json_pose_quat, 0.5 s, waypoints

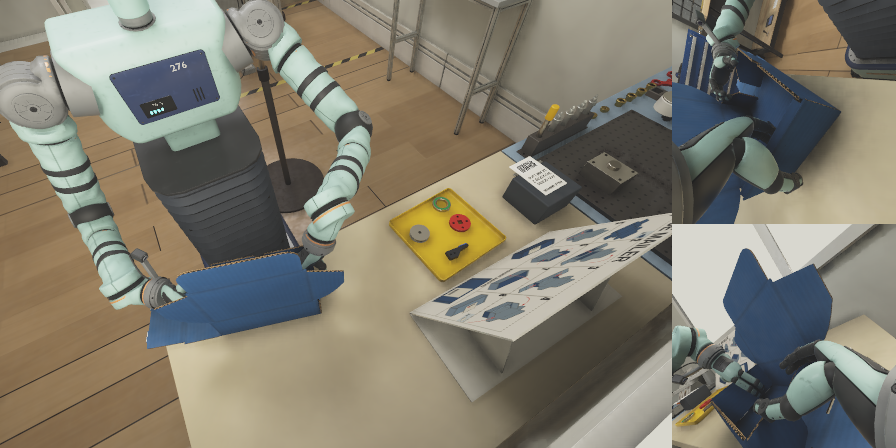R 483 -80 854, 4 99 -14, 99 -2 15, 53, tips 20 9 104, 18 73 105, 5 75 105. L 559 98 815, 37 14 -92, 22 95 23, 44, tips 10 -18 105, 19 -76 105, 3 -73 105. Base. Camera 859 9 1463, -52 26 -81, 49 87 -4
{"right": {"position": [0.483, -0.080, 0.854], "rotation": [0.416, -0.504, -0.562, -0.506], "gripper": 0.053, "thumb": [0.020, 0.009, 0.104], "index": [0.018, 0.073, 0.105], "middle": [0.005, 0.075, 0.105]}, "left": {"position": [0.559, 0.098, 0.815], "rotation": [0.176, 0.129, 0.971, 0.097], "gripper": 0.044, "thumb": [0.010, -0.018, 0.105], "index": [0.019, -0.076, 0.105], "middle": [0.003, -0.073, 0.105]}, "base": [0.000, 0.000, 0.000]}

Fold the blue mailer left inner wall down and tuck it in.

{"right": {"position": [0.483, -0.079, 0.846], "rotation": [0.417, -0.505, -0.562, -0.505], "gripper": 0.056, "thumb": [0.012, 0.006, 0.105], "middle": [0.003, 0.074, 0.105]}, "left": {"position": [0.559, 0.100, 0.816], "rotation": [0.176, 0.122, 0.968, 0.130], "gripper": 0.038, "index": [0.017, -0.065, 0.106], "middle": [0.002, -0.072, 0.105]}}
